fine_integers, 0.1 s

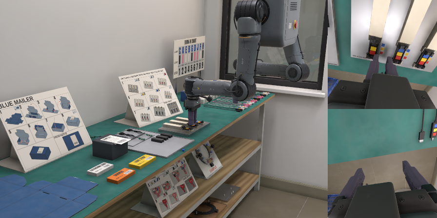R 251 -300 911, 0 0 -100, 0 -100 0, 94. L 357 106 858, 0 -1 -100, 3 -100 1, 19. Base. Camera -551 2058 1476, 47 -85 -25, -87 -49 1
25051,-30006,91123,-31409,-1,-1,9400,35749,10574,85762,31332,506,58,1910,0,0,0

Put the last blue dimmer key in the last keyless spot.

25002,-30020,91144,-31417,7,3,9400,33763,16018,85728,31358,1342,17,2107,4,0,1
